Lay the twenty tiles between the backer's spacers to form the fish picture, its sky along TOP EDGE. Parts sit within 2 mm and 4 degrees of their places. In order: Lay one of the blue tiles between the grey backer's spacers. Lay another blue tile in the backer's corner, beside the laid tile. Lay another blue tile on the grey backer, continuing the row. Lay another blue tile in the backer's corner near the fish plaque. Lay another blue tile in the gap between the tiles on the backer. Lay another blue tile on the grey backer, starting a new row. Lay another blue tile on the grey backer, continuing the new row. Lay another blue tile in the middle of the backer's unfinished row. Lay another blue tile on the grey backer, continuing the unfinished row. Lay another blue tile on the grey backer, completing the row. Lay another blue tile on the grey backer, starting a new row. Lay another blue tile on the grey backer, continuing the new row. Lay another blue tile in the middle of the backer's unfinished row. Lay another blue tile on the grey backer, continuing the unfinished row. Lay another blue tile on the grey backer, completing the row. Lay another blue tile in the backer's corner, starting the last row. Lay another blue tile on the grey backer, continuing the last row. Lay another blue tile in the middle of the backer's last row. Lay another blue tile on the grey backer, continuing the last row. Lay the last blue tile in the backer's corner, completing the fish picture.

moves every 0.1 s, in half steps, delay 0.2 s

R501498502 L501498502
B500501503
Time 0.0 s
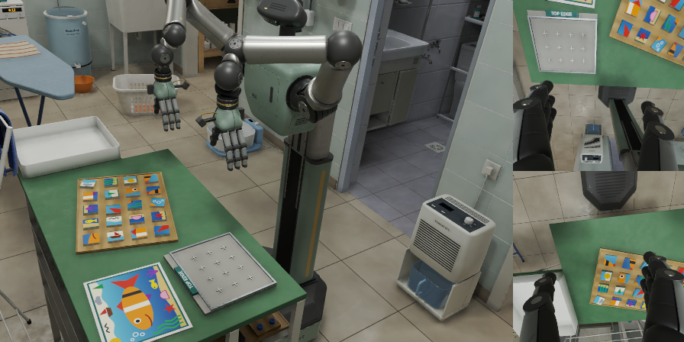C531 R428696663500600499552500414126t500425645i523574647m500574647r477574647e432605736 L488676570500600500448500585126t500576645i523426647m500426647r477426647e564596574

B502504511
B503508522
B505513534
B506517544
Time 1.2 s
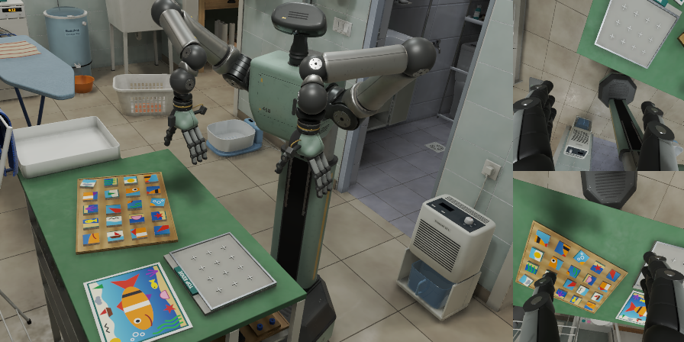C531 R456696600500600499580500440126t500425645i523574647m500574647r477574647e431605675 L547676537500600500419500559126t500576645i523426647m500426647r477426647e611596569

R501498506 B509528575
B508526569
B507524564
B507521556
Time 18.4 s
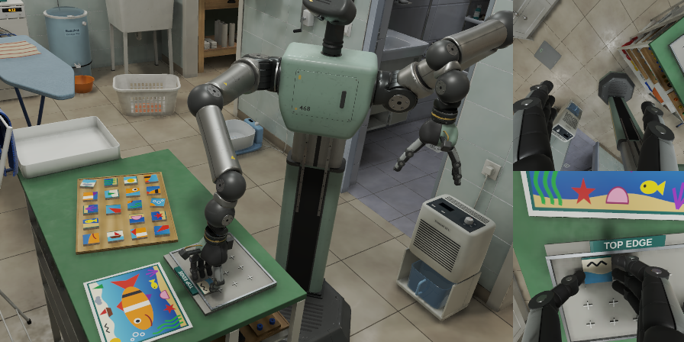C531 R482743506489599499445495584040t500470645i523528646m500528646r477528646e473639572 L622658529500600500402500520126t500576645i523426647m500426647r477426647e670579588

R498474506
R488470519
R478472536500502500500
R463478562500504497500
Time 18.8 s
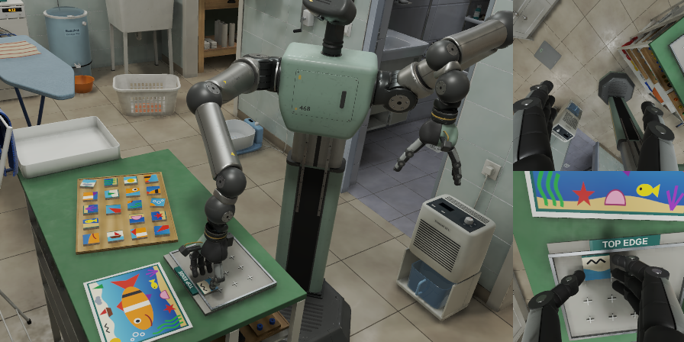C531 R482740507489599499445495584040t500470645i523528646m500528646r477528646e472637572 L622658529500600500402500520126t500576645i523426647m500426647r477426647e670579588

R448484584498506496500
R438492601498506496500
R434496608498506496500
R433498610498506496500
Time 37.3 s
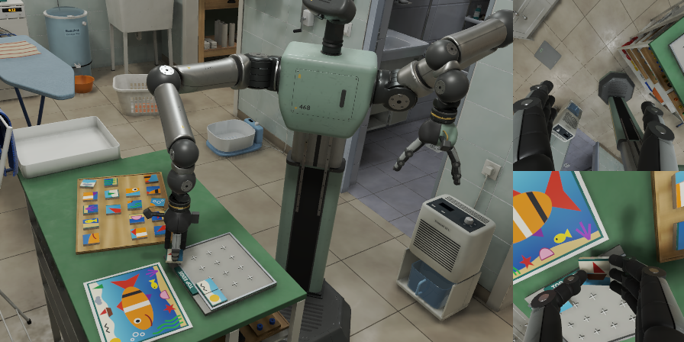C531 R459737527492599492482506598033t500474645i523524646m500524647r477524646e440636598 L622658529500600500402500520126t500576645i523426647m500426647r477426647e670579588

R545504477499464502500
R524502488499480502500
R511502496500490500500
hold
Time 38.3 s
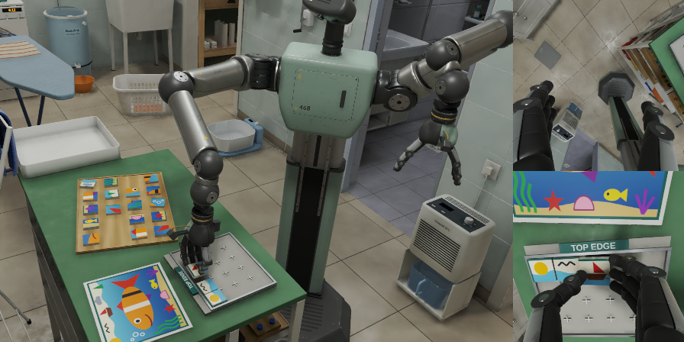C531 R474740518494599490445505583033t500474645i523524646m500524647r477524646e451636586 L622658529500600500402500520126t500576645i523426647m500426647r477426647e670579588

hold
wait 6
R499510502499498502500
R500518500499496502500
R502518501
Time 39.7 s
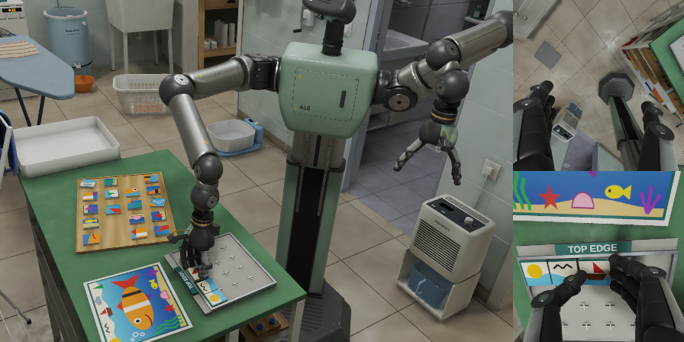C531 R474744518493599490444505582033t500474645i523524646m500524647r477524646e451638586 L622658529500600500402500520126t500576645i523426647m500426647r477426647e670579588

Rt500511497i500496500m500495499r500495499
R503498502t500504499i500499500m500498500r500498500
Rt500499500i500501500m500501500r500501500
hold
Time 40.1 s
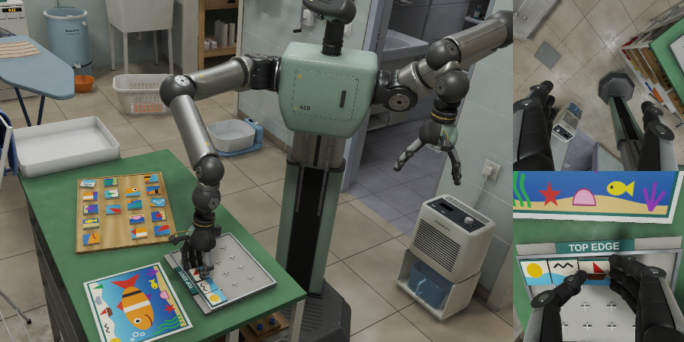C531 R475744518493599490443505582033t500474645i523524646m500524647r477524646e452638585 L622658529500600500402500520126t500576645i523426647m500426647r477426647e670579588

Rt500499500i500501500m500501500r500501500
Rt500498500i500502500m500503500r500503500
Rt500498500i500502500
Rt500498500i500502500
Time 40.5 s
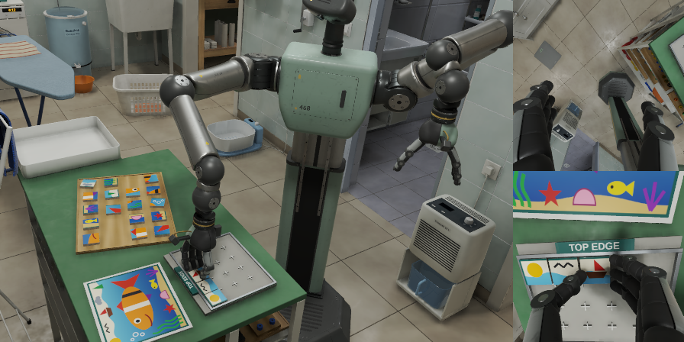C531 R475744518493599490444505582035t500473645i523525646m500525647r477525647e452638585 L622658529500600500402500520126t500576645i523426647m500426647r477426647e670579588

hold
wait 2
R500486503
R499474504
R488468516501502498500
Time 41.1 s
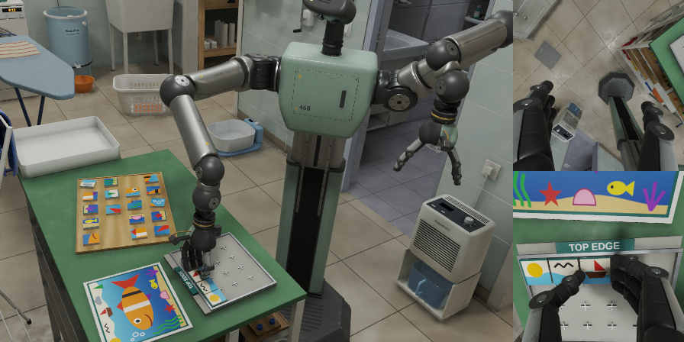C531 R475744518493599490444505582039t500471645i523527647m500528647r477528647e452638585 L622658529500600500402500520126t500576645i523426647m500426647r477426647e670579588

R473468532
R453474555500504497500
R436480574500506497500
R422488589500506497500
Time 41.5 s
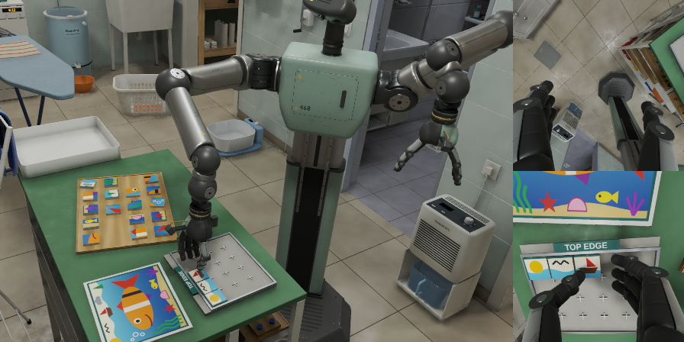C531 R471737522494599490444505583039t500471645i523527647m500528647r477528647e448635589 L622658529500600500402500520126t500576645i523426647m500426647r477426647e670579588

R417496595500506497500
R416500599501508496500
R417498598501508496500e452504605
R417498595501508496500
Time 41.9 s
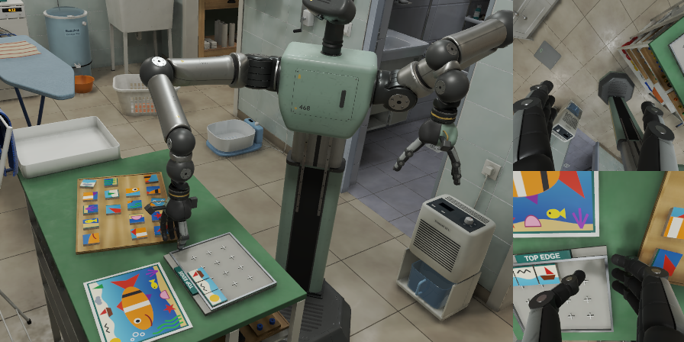C531 R456736539495599490448506585039t500471645i523527647m500528647r477528647e433634609 L622658529500600500402500520126t500576645i523426647m500426647r477426647e670579588

R420498595500506497500
R417498598500506497500
R417498598501508496500
R418498596501508496500
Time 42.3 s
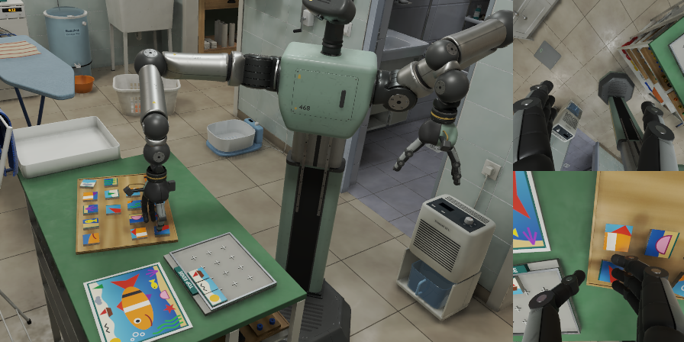C531 R435736562498599490454508588039t500471645i523527647m500528647r477528647e424636634 L621658529500600500402500520126t500576645i523426647m500426647r477426647e670579588

R418498596500508497500
R420498595500508497500
R418498596500506497500
R419502596500506497500
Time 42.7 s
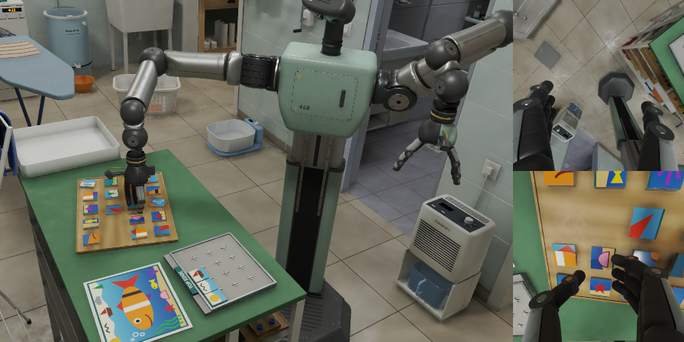C531 R417736584501599489460510591039t500471645i523527647m500528647r477528647e422643658 L621658530500600500402500520126t500576645i523426647m500426647r477426647e670579588

R420506595501508498500
R425514588501508498500e511500541
R434520576500506497500e509492527
R451518558500504500500
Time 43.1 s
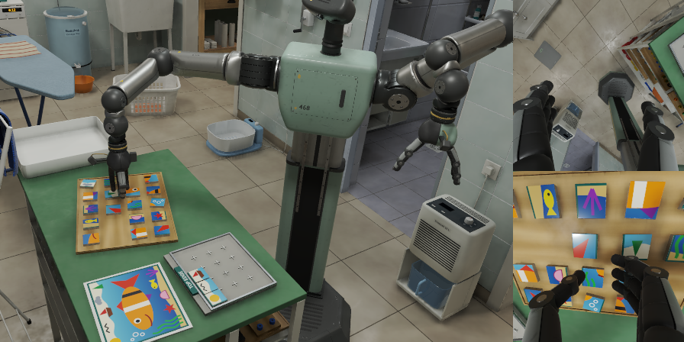C531 R401737602503599489464511593039t500471645i523527647m500528647r477528647e426648675 L621658530500600499402500520126t500576645i523426647m500426647r477426647e670579588

R467512540500504500500
R483508525
R494504511
R500502503
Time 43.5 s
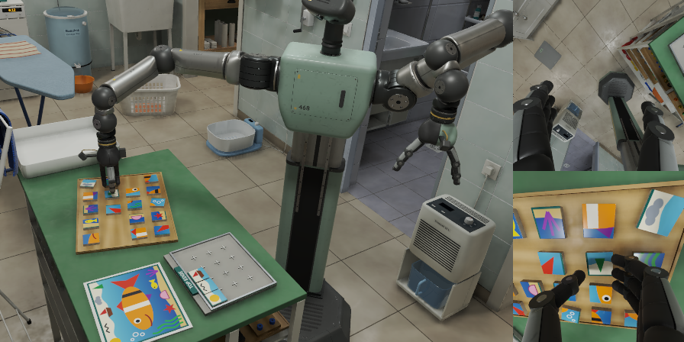C531 R388741616504599489468512594039t500471645i523527647m500528647r477528647e427647680 L621658529500600499402500520126t500576645i523426647m500426647r477426647e670579588

hold
hold
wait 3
R504496501
hold
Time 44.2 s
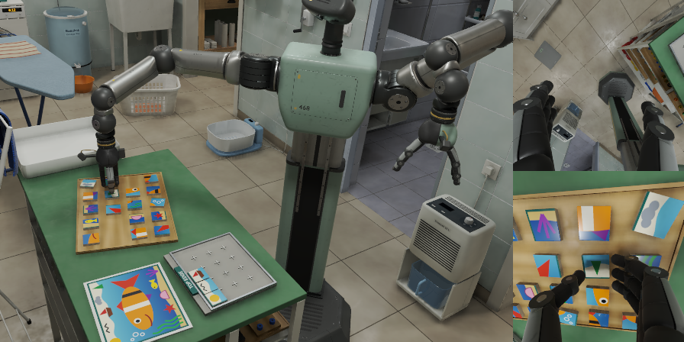C531 R388742616504599489468512594039t500471645i523527647m500528647r477528647e427647680 L621658529500600499402500520126t500576645i523426647m500426647r477426647e670579588

hold
hold
R502506501499500502500
R502516501498502503500
R503520502498502503500
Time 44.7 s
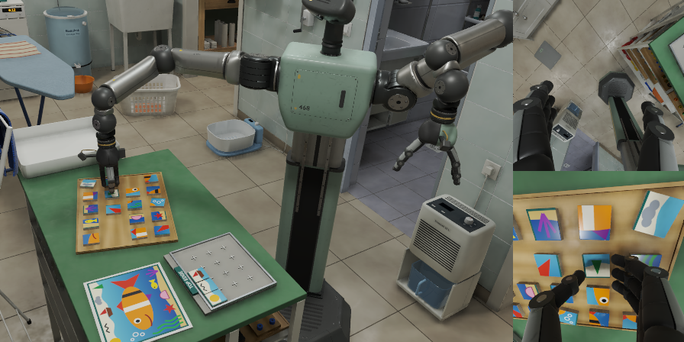C531 R388742616504599489468512594039t500471645i523527647m500528647r477528647e427647680 L621658529500600499402500520126t500576645i523426647m500426647r477426647e670579588

R502516504
R500510503
R502504501t500502500i500498500m500498500r500498500
R503502500t500505500i500495500m500494500r500495500
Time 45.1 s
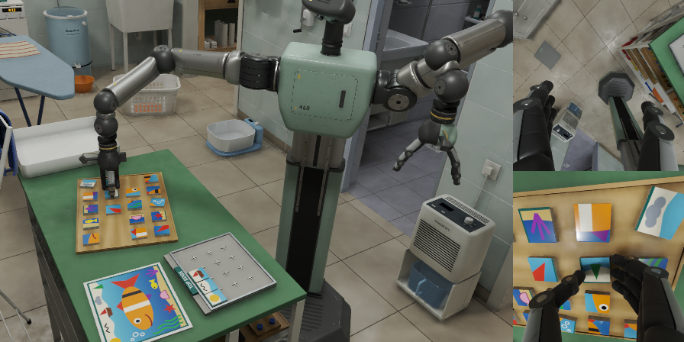C531 R388746616502599488468512594039t500471645i523527647m500528647r477528647e427647680 L621658529500600499402500520126t500576645i523426647m500426647r477426647e670579588

Rt500505500r500495500
Rt500505500i500495500m500494500r500495500
Rt500505500i500501500m500500499r500500499
Rt500505498i500498499m500497499r500498499
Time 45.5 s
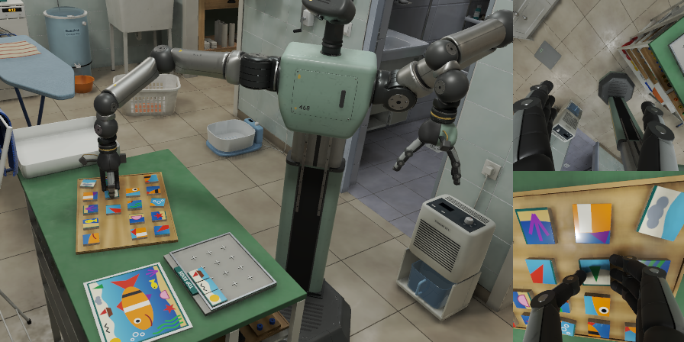C531 R388747616502599487469513594034t500473645i523524647m500524647r477524647e427647680 L621658529500600499402500520126t500576645i523426647m500426647r477426647e670579588

Rt500510496i500495498m500494498r500495498
Rt500514495i500492498m500491498r500492498
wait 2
R503486502
R504470501502502501500
R514458488502514501500
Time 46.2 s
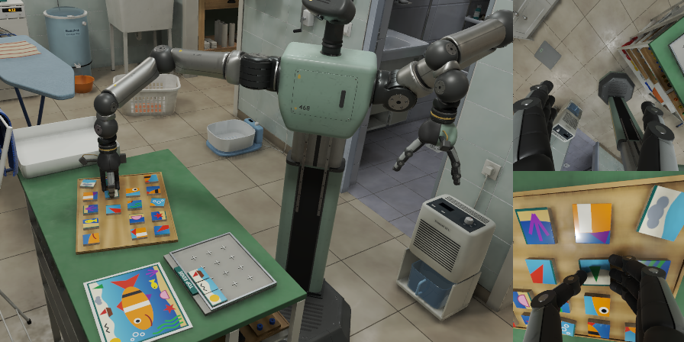C531 R388747616502599487469513594033t500474645i523524646m500524647r477524646e427647680 L621658529500600499402500520126t500576645i523426647m500426647r477426647e670579588

R528454474502528501500
R548462454500548503500
R564472436502568504500
R573484425503578502500
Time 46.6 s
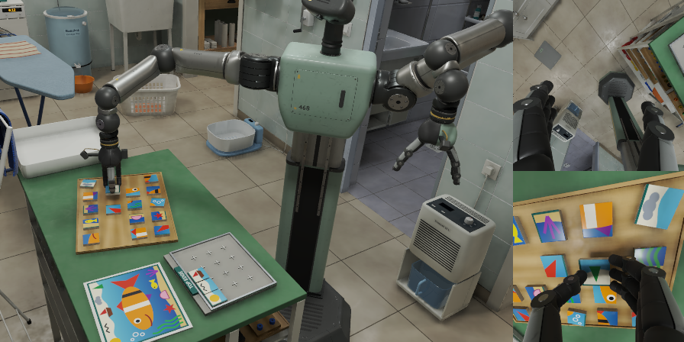C531 R390740613500599488479512597033t500474645i523524646m500524647r477524646e427647681 L621658530500600499402500520126t500576645i523426647m500426647r477426647e670579588

R574494420503582502500
R575500422503582500500
R575498422503582500500
R578496421504586501500
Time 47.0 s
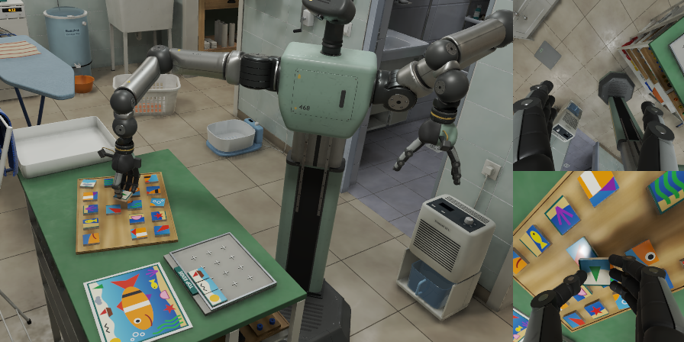C531 R405736597492599492533510594033t500474645i523524646m500524647r477524646e425645672 L621658529500600499402500520126t500576645i523426647m500426647r477426647e670579588

R579496417503590500500e496478371 Le500500500
R580498415503590500500
R580496412503590500500
R585500416502592497500e530478369 Le498500496
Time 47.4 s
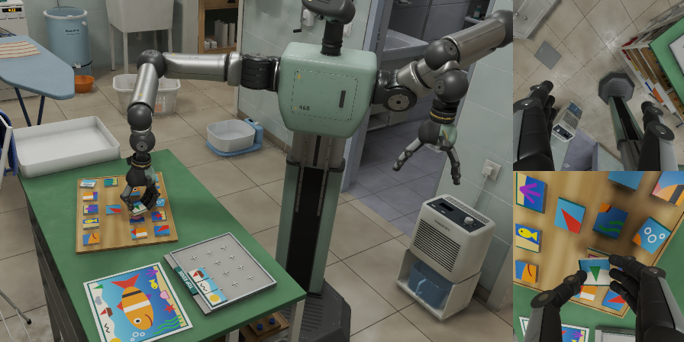C531 R422736580491600500582508556033t500474645i523524646m500524647r477524646e422642648 L621658529500600499402500520126t500576645i523426647m500426647r477426647e670579588

R582498417502592497500e538470378
R577496416501592498500e544482390
R580502415500592497500e548492398 Le497500498
R577506420500588497500e547502413
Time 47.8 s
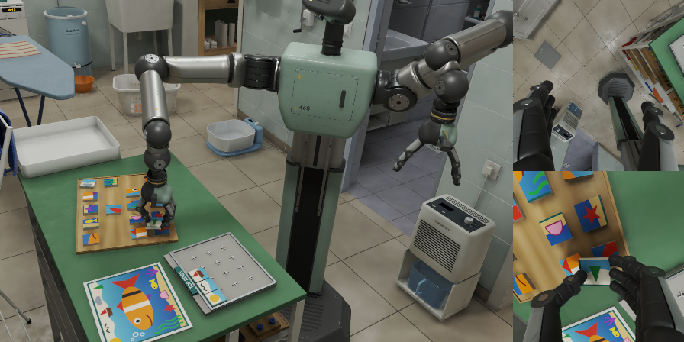C531 R439736561495600508600505492033t500474645i523524646m500524647r477524646e427637621 L621658529500600500402500520126t500576645i523426647m500426647r477426647e670579588

R572510426500580497500e544514426
R555514444500564497500e533520447
R538506461498544496500
R524504478498528499500
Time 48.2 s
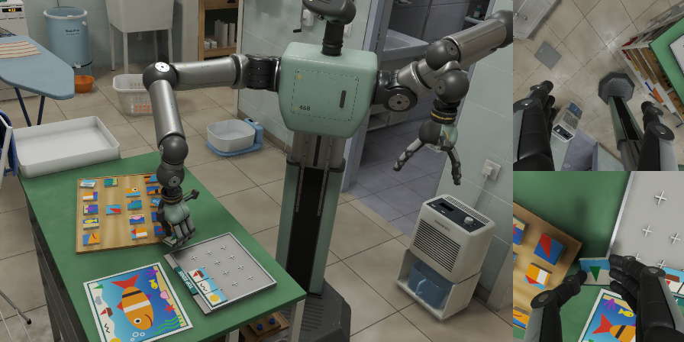C531 R456738543503599510574504433033t500474645i523524646m500524647r477524646e437637602 L622658529500600500402500520126t500576645i523426647m500426647r477426647e670579588

R512504491498514499500
R504500498498506499500
R500498500
R502498501499500502500
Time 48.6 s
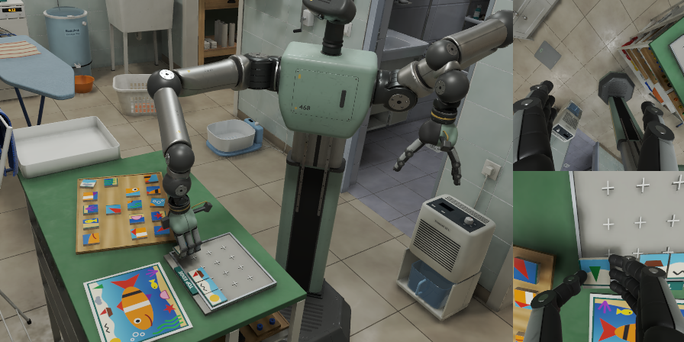C531 R462740537507599508557503418033t500474645i523524646m500524647r477524646e441639597 L622658529500600500402500520126t500576645i523426647m500426647r477426647e670579588

hold
hold
hold
hold
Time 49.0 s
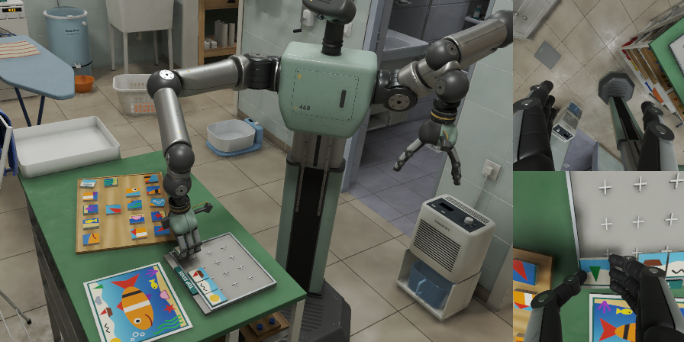C531 R462740536507600507556502417033t500474645i523524646m500524647r477524646e441640597 L622658529500600500402500520126t500576645i523426647m500426647r477426647e670579588

hold
R498498503
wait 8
R502508504501502498500
R502518504
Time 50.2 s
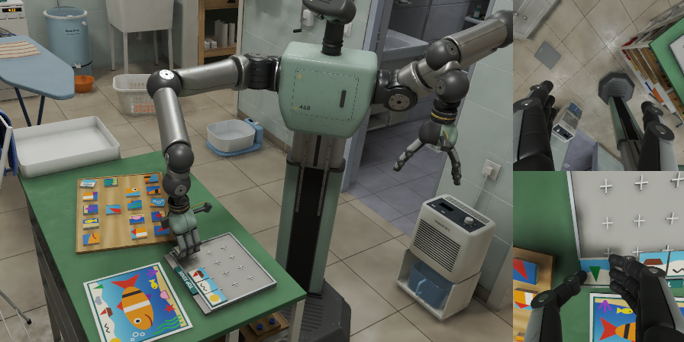C531 R462740536507600507556502417033t500474645i523524646m500524647r477524646e440639597 L622658529500600500402500520126t500576645i523426647m500426647r477426647e670579588

R503518502
R502512501
R498504503
R495500504
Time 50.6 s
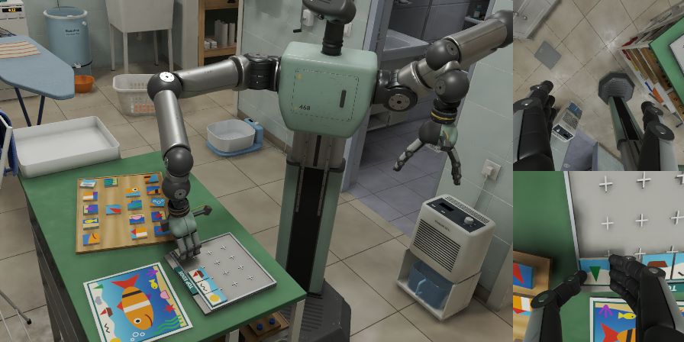C531 R462742536508599508555502416033t500474645i523524646m500524647r477524646e441641597 L622658529500600499402500520126t500576645i523426647m500426647r477426647e670579588

R495500504
R496500505t500511497i500495499m500494498r500496499
Rt500504499i500498500m500498500r500498500
Rt500499500i500501500m500501500r500501500
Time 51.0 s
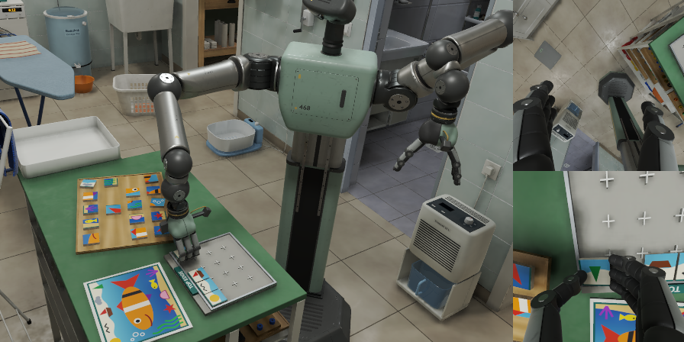C531 R461744536508599508555502417033t500474645i523524646m500524647r477524646e441642597 L622658529500600500402500520126t500576645i523426647m500426647r477426647e670579588

hold
Rt500498500i500501500m500501500r500501500
Ri500502500m500502500r500501500
Rt500498500i500503500m500503500r500502500
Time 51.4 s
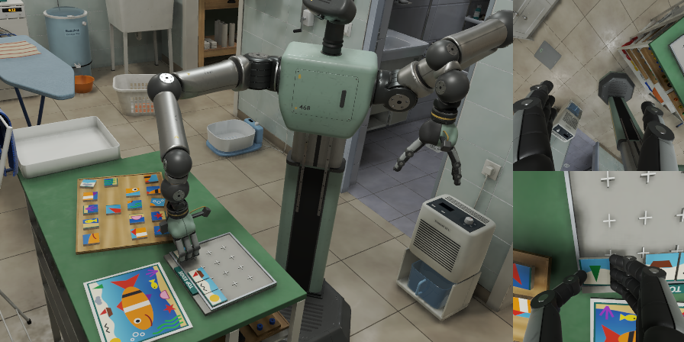C531 R461744537508599508555502417034t500473645i523525647m500525647r477525646e441642597 L622658529500600500402500520126t500576645i523426647m500426647r477426647e670579588

Rr500502500
Rr500502500
hold
hold
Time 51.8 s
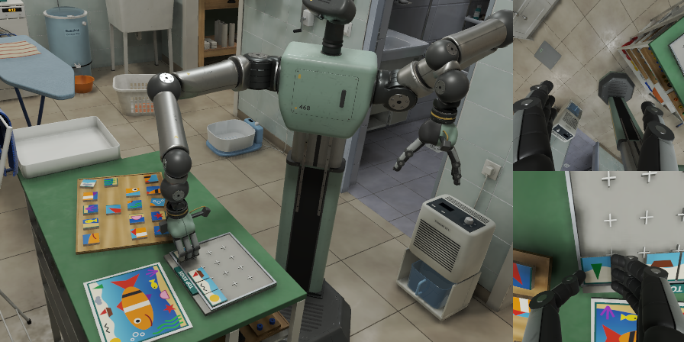C531 R461744537508599508555502416039t500471645i523527647m500527647r477527646e441642597 L622658529500600500402500520126t500576645i523426647m500426647r477426647e670579588

R502486501
R499474504
R486468515502496501500
R471468531502492501500
R450472552500486503500
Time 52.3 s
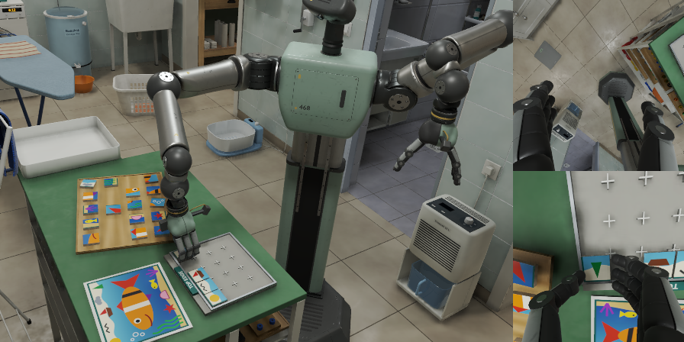C531 R461741537508599508555502416039t500471645i523528647m500528647r477528646e440641598 L622658529500600500402500520126t500576645i523426647m500426647r477426647e670579588

R431478570500478503500
R417488585500474503500
R412496589500474503500e462490579
R411498590500474503500
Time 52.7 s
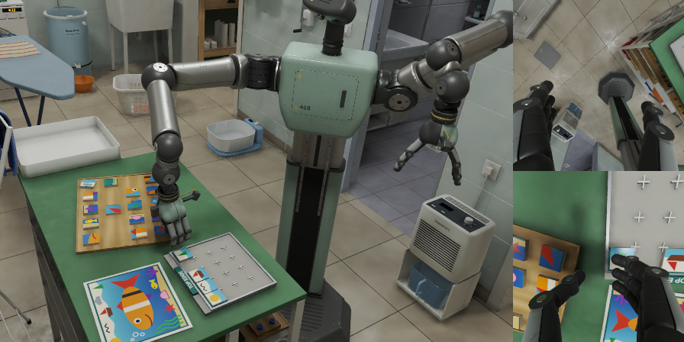C531 R450736547505599509564504423039t500471645i523528647m500528647r477528646e433637608 L622658529500600500402500520126t500576645i523426647m500426647r477426647e670579588

R409496592499472504500
R411496590499472504500
R409498592501472506500
R409498592499472504500
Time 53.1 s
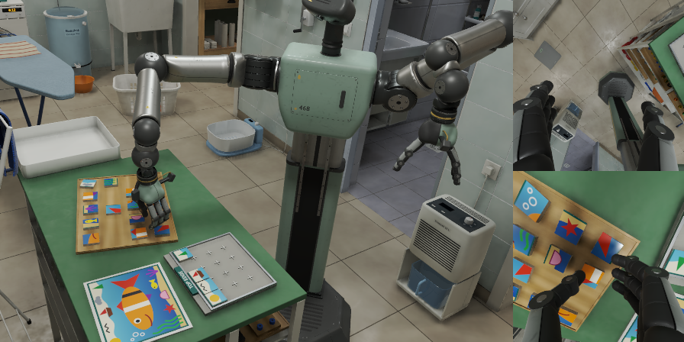C531 R430735566500600509578505438039t500471645i523528647m500528647r477528646e425637628 L621658529500600499402500520126t500576645i523426647m500426647r477426647e670579588

R411498590499472504500
R411498590499472504500
R412496589499472504500
R413498590499472504500
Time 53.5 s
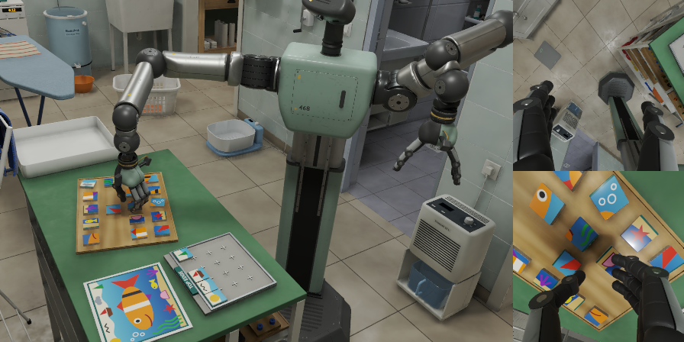C531 R410735586496600508589507455039t500471645i523528647m500528647r477528646e422640649 L621658530500600500402500520126t500576645i523426647m500426647r477426647e670579588

R412498591499472504500
R412502591499472504500
R413508590498472503500
R418514583498474503500
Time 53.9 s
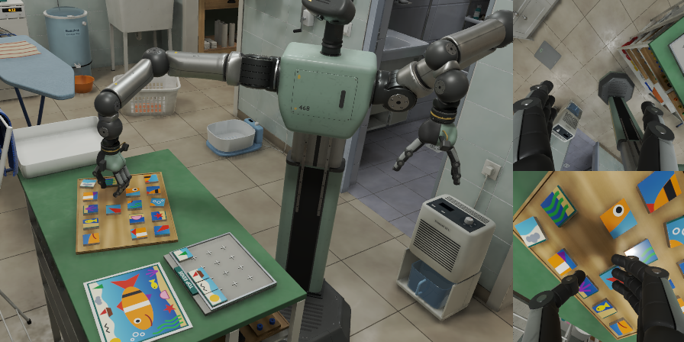C531 R389735606492600505596509475039t500471645i523528647m500528647r477528646e423645666 L621658530500600499402500520126t500576645i523426647m500426647r477426647e670579588

R427520572498476503500
R446518554499482504500
R465514539499488504500
R483508522499492502500
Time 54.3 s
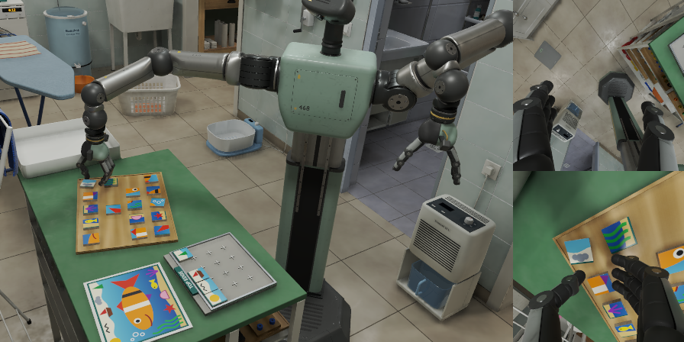C531 R371739624490599501599510493039t500471645i523528647m500528647r477528646e425647675 L621658530500600499402500520126t500576645i523426647m500426647r477426647e670579588

R493504512
R498500503
hold
R502498501
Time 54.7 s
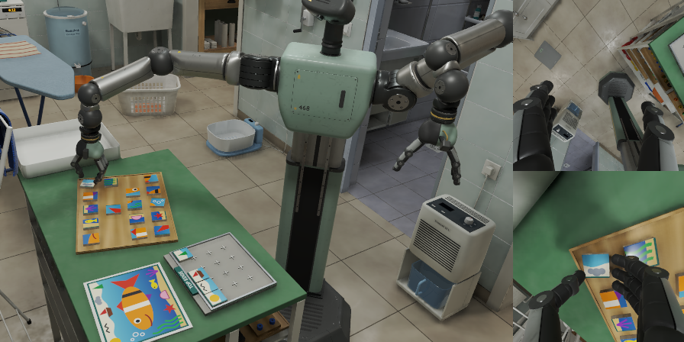C531 R366742629489599500599511500039t500471645i523528647m500528647r477528646e426647676 L621658529500600500402500520126t500576645i523426647m500426647r477426647e670579588

hold
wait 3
R504496501
R506496499
hold
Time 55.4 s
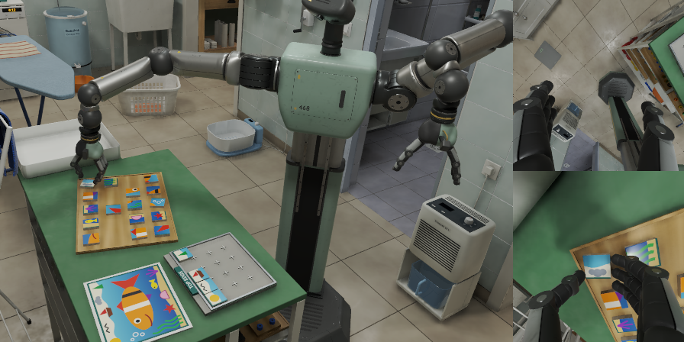C531 R365742629488599500599512500039t500471645i523528647m500528647r477528646e426647676 L621658529500600499402500520126t500576645i523426647m500426647r477426647e670579588

hold
R502498501
hold
R502504501
R500514503502500501500
R501520506
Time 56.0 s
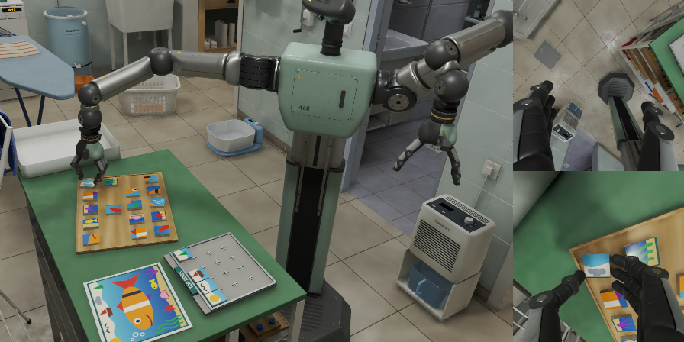C531 R365742629488599500599512500039t500471645i523528647m500528647r477528646e426647676 L621658529500600499402500520126t500576645i523426647m500426647r477426647e670579588

R502518504
R502514501
R502508501
R503502502t500503500i500497500m500496500r500497500
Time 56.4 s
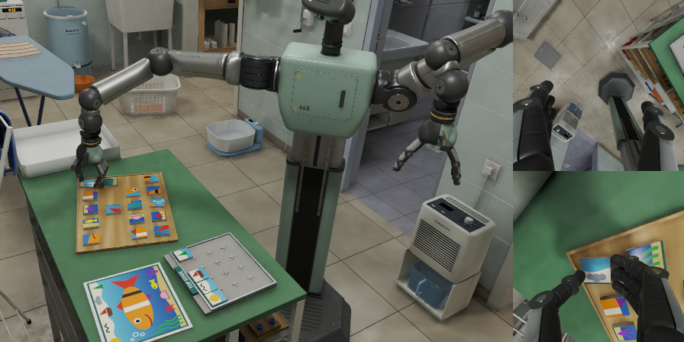C531 R365745629488599501599512500039t500471645i523528647m500528647r477528646e425647674 L621658529500600499402500520126t500576645i523426647m500426647r477426647e670579588

Rt500505500i500495500m500495500r500495500
Ri500495500m500495500
R502500501t500505500i500495500m500499500r500499500
Rt500501500i500499500m500499500
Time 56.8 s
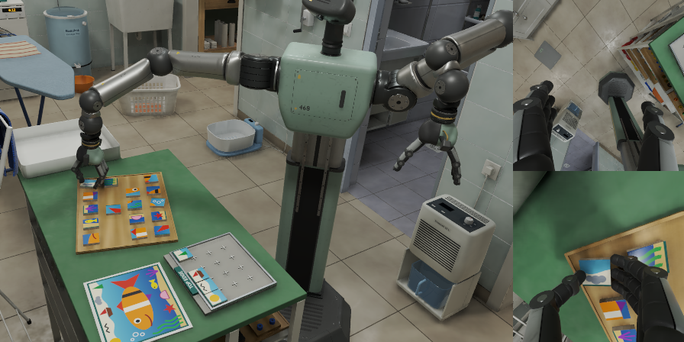C531 R365747629488599501599512500036t500472645i523526647m500526647r477526646e425647674 L622658529500600499402500520126t500576645i523426647m500426647r477426647e670579588

Rt500505498i500497499m500496499r500497499
Rt500510497i500495498m500493498r500494499
Rt500514496i500493498m500492498r500493499
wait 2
R502486501
R503472500
R517458488500504500500
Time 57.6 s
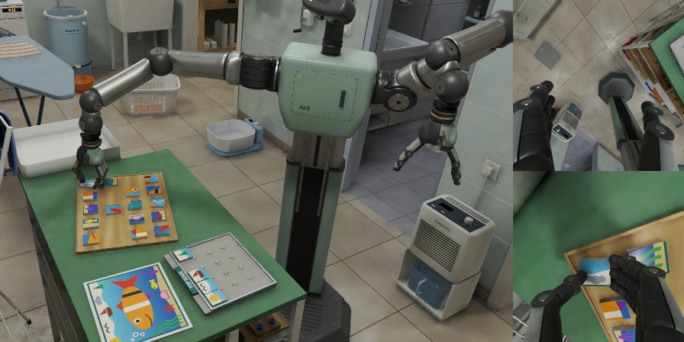C531 R365747629488599501599512500033t500474645i523524646m500524647r477524647e425647674 L621658529500600499402500520126t500576645i523426647m500426647r477426647e670579588

R532450472500508500500
R553454450498514499500
R571468434497520498500
R583484418497522498500
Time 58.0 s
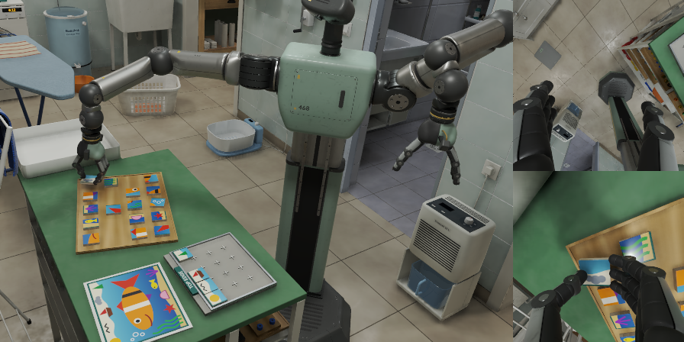C531 R367741627488599501599512498033t500474645i523524646m500524647r477524647e426647676 L621658530500600499402500520126t500576645i523426647m500426647r477426647e670579588

R587494413496524495500
R591498411496524495500
R593498412495526496500
R593498412495526496500
